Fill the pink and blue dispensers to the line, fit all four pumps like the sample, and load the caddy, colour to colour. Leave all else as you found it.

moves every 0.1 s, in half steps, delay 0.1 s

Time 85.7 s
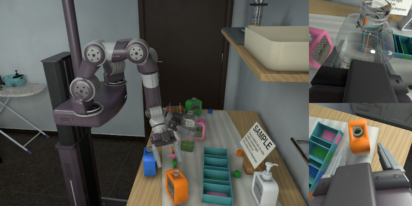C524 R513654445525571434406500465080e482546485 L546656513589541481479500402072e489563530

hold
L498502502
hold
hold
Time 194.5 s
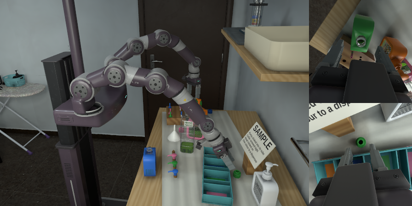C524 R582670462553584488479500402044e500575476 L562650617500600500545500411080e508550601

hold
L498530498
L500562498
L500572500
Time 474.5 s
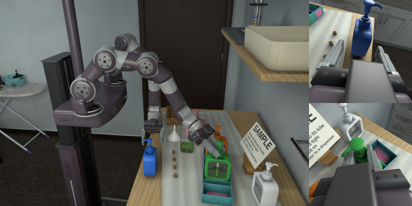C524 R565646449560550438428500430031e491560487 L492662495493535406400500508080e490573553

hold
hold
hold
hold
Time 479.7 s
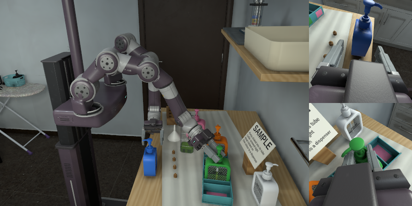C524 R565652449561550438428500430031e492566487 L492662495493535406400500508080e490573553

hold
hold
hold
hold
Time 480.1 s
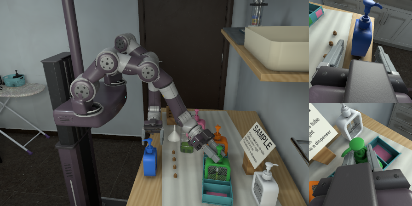C524 R565652449561550438428500430031e492566487 L492662495493535406400500508080e490573553

hold
hold
hold
hold
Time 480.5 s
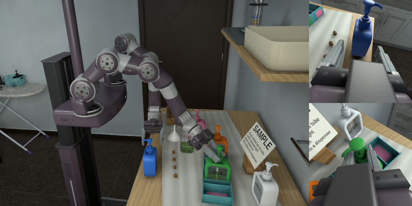C524 R565652449561550438428500430031e492566487 L492662495493535406400500508080e490573553

hold
hold
hold
hold
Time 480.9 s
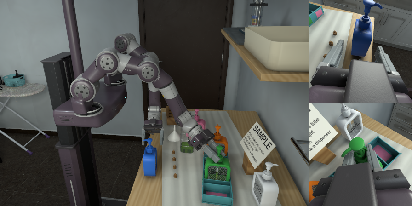C524 R565652449561550438428500430031e492566487 L492662495493535406400500508080e490573553

hold
hold
hold
hold
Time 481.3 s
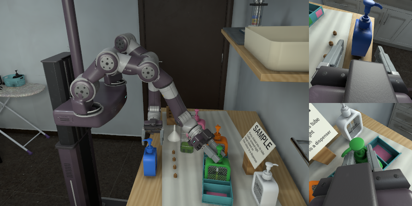C524 R565652449561550438428500430031e492566487 L492662495493535406400500508080e490573553

hold
hold
hold
hold
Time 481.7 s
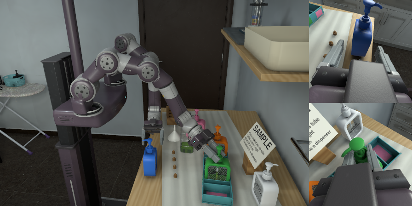C524 R565652449561550438428500430031e492566487 L492662495493535406400500508080e490573553

hold
hold
hold
hold
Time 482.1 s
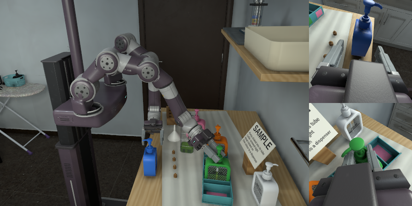C524 R565652450561550438428500430031e492566487 L492662495493535406400500508080e490573553

hold
hold
hold
hold
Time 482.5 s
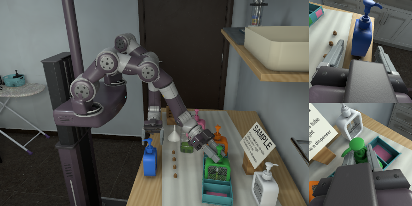C524 R565652449561550438428500430031e492566487 L492662495493535406400500508080e490573553

L492498480500492500500
L487500458500486500500
L489508444500488500500
L495514442
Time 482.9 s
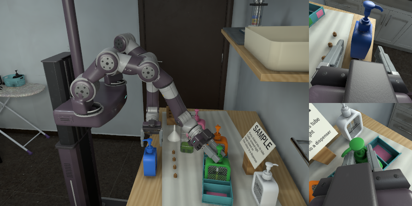C524 R565652450561549438428500430031e492566487 L491662490497535406400500503080e487573549

L499516446
L499514454
L499510466
L499508476
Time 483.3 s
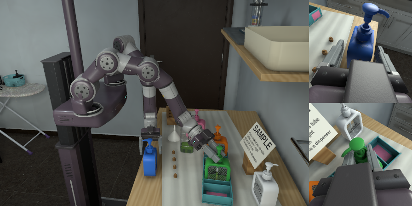C524 R565652449561550438428500430031e492566487 L490665479499535406400500501080e483577541

L500504486
L500502492
hold
hold
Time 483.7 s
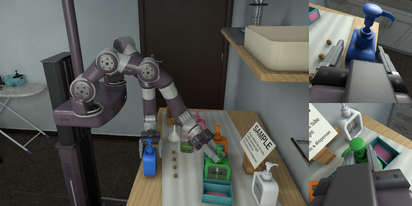C524 R565652449561550438428500430031e492566487 L490667475499535406400500501080e483578539

L498498502500500500460
L498498502500500500460
L498498502500500500460
L498500502500500500490
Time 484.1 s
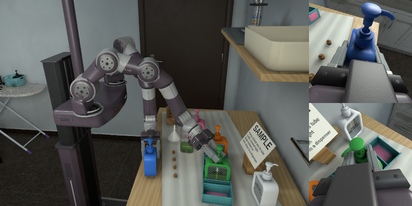C524 R565652449561550438428500430031e492566487 L490667475499535406400500501059e482578539

L498500502498500500490
L498498502498500500490
hold
hold
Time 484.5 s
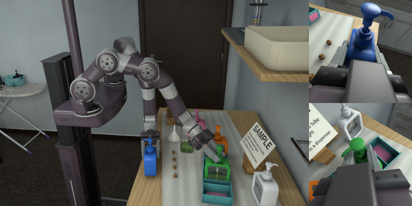C524 R565652449561550438428500430031e492566487 L490667475500534406400501501058e482579539

hold
hold
L500500502500500502500
hold
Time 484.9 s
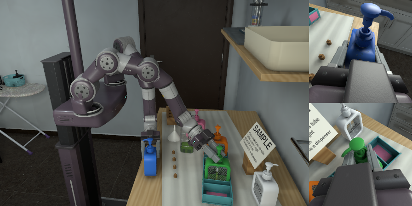C524 R565652449561550438428500430031e492566487 L490667475500534406400501501058e482579539

hold
L498500502
hold
hold
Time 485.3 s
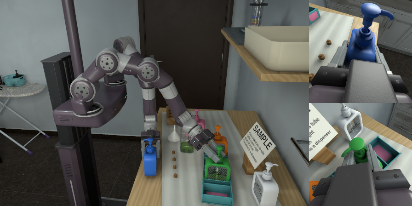C524 R565652449561550438428500430031e492566487 L490667475499535406400500501058e483579539

hold
hold
hold
hold
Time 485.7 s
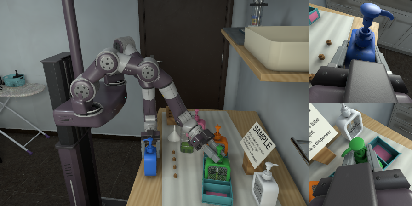C524 R565652449561550438428500430031e492566487 L490667475499535406400500501058e483579539

hold
hold
hold
R498500502500502500525
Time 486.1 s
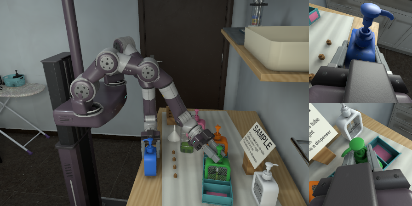C524 R565652449561550438428500430031e492566487 L490667475499535406400500501058e483579539

hold
R500500500
hold
R490492508
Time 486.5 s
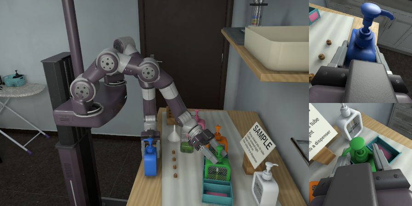C524 R566653450560550437428500431056e492566487 L490667475499534406400500501058e483579539

R471478525
R457462543
R445454557
R443448555500494500500
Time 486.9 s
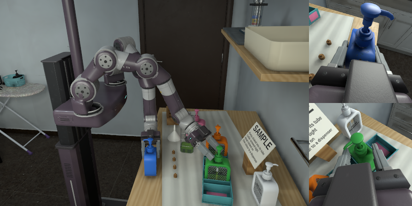C524 R561649454560550437428500431056e490561490 L490667475499534406400500501058e483579539

R451448539500480500500
R470456509500470500500
R490468480500464500500 L498500500
R503478460500464500500 L498486500
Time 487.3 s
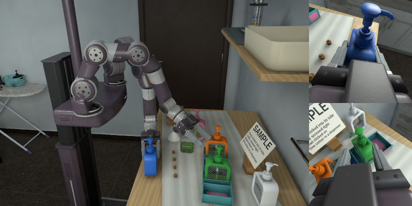C524 R551639462568550446437500422056e481549492 L490667475499534406400500501058e483579539

R507484456500462500500 L498456500
R507484458500462500500 L506424502498496498500
R507482460500462500500 L518406508500488494500
R507480458500462498500 L544414519502476488500
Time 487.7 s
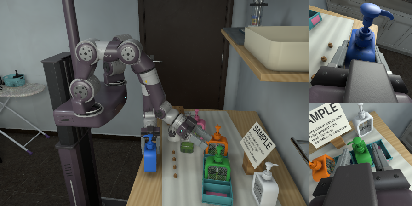C524 R553636453579550465460500408056e475545479 L491659475501536407400500499058e481571540

R507482458500462498500 L575444530502464482500
R505482456500464500500 L597476534502454480500
R505480456500468500500 L603494532500446478500
R501484466500476500500 L597502524500444480500
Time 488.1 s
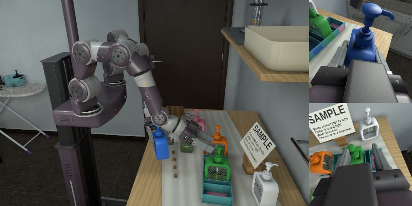C524 R554632443586549487485500401056e471544466 L505648481526537411404511476058e478559544

R496490486500486500500 L590502516498444480500
R496494500 L590498508494444482500
L588494502490442484500
R500498504 L592492490486442488500
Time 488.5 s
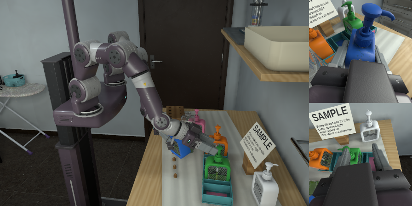C524 R554630438587550497497500400056e470544460 L525649483563530428423523441058e476565539

L596488480484442496500
L599486472482446506500
L595484466480452514500
L589486462480460518500
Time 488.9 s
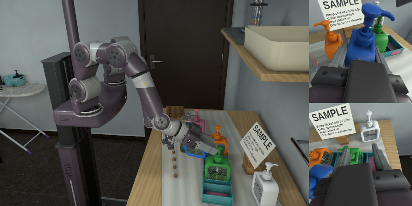C524 R554630438587550497497500400056e471544460 L545649479588522458454519413058e476574530

L579488464484470522500
L563498469488480520500
L545512477490486514500
L524520487494492508500
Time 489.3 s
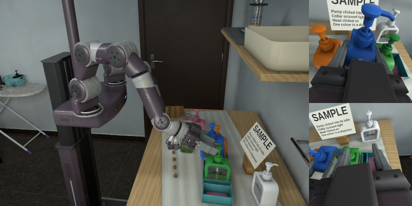C524 R554630438587550497497500400056e471544460 L562648472592531477474504403058e482578523

L508510494
hold
hold
hold
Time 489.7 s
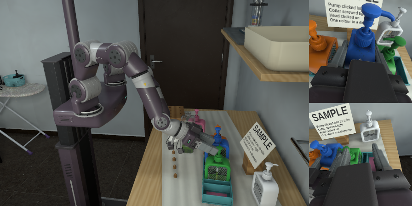C524 R554630438587550497497500400056e471544460 L566652470592534479478500403058e483583522

hold
hold
hold
hold
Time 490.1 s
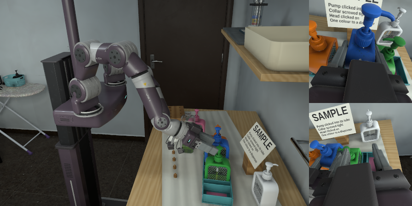C524 R554630438587550497497500400056e471544460 L566652470592534479478500403058e483583522

L504500506508496496500
L508504508516494496500
L506512506512496496500
L502512502
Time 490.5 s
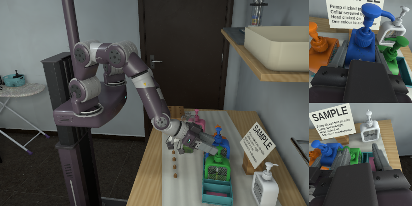C524 R554630438587550497497500400056e471544460 L567652470592534483480507402058e484584521

L498514502
L496510502500500500500
L494512498
L494514492
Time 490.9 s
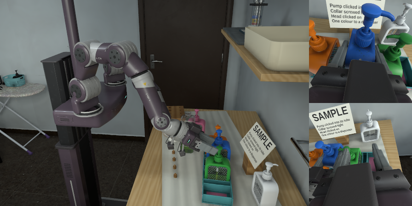C524 R554630439587550497497500400056e471544460 L567654470593533484481508402058e484588520

L496516496498500504500
L498516506494500504500
L498520512492502502500
L498522514494500502500
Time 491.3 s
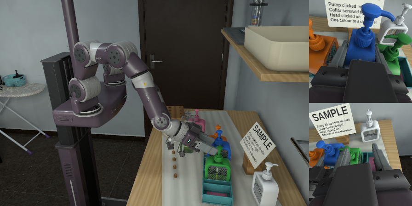C524 R554630439587550497497500400056e471544460 L567655469593534484481505402058e484588520

hold
hold
hold
hold
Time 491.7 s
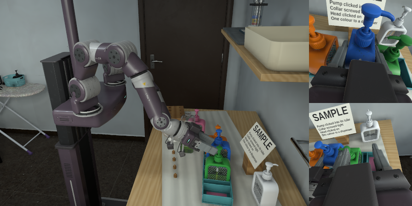C524 R554630439587550497497500400056e471544460 L567655470593533482481501402058e484588521

hold
hold
hold
L498512508
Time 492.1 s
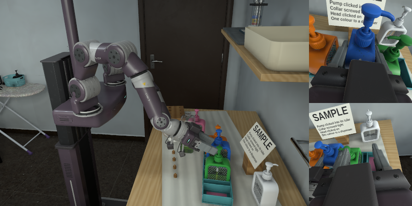C524 R554630439587550497497500400056e471544460 L567655470593533482481501402058e484588521

L498500508
L498488508
L496478508
L496476504
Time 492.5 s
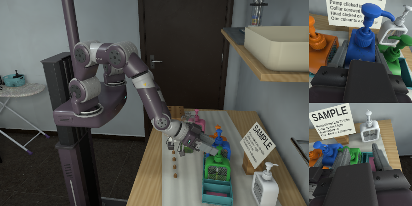C524 R555631438587550497497500400056e471544460 L567655470592534483481502402058e484586521

L496486504
hold
hold
hold
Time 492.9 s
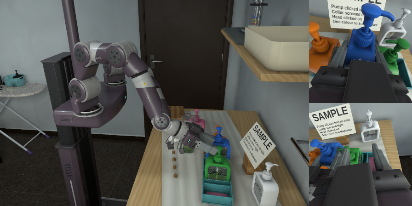C524 R554630438587550497497500400056e471544460 L567652471592534483481503402058e484584521

hold
hold
L494500506506500500500
L490504506512500500500
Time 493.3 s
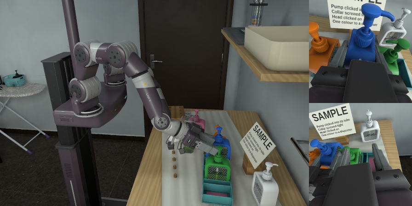C524 R554630438587550497497500400056e471544460 L567652471592534483481503402058e484584521

L492510506
L496514504
L498514502
L498510500
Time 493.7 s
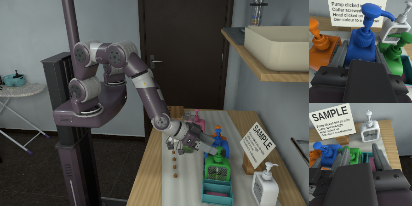C524 R554630438587550497497500400056e471544460 L566654471592535485481508402058e484585521

L496508494500500500500
L494500490
L494500492494500502500
L496500498488500502500
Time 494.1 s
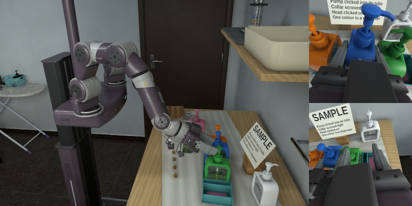C524 R554630439587550497497500400056e471544460 L566657471593535486481510402058e483588520

L498502506488500502500
L498504508490500502500
hold
hold
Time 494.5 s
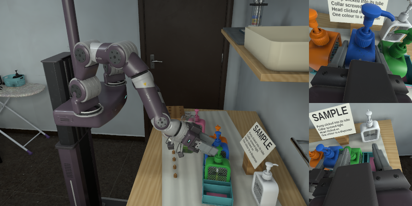C524 R554630438587550497497500400056e471544460 L566658471592536484482503402058e484588521

hold
hold
hold
hold
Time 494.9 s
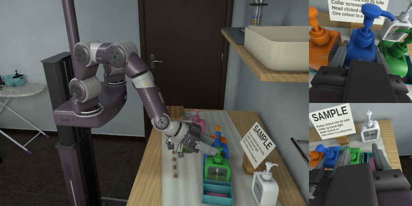C524 R554630438587550497497500400056e471544460 L566658471592536484482503402058e484588521

L500510502
L500522502
L498526502
L496522502
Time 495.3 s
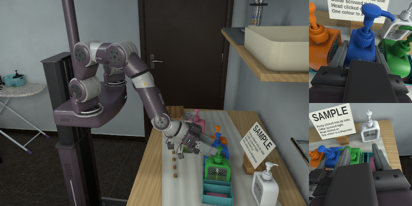C524 R554630438587550497497500400056e471544460 L566661471592536484482502402058e484591521

L496512502
L498504502
hold
L498504504
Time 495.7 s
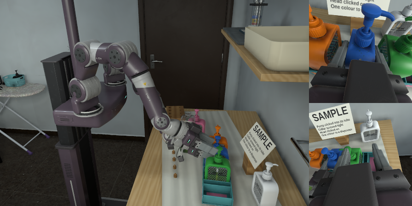C524 R554630439587550497497500400056e471544460 L566664471592535484481503402058e484594521

hold
hold
hold
hold
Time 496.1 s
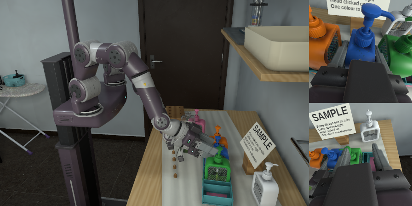C524 R554630438587550497497500400056e471544460 L566664471592536484481503402058e484594521

hold
hold
hold
hold
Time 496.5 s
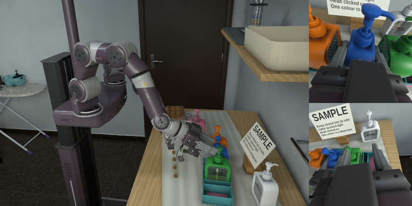C524 R554630438587550497497500400056e471544460 L566664471592536484481503402058e484594521

hold
hold
hold
hold
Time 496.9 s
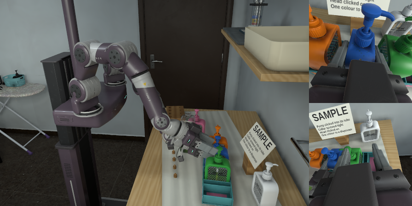C524 R554630438587550497497500400056e471544460 L566664471592536484481503402058e484594521

hold
hold
hold
hold
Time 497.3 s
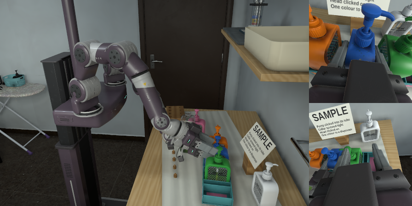C524 R554630438587550497497500400056e471544460 L566664471592536484481503402058e484594521

hold
hold
hold
hold
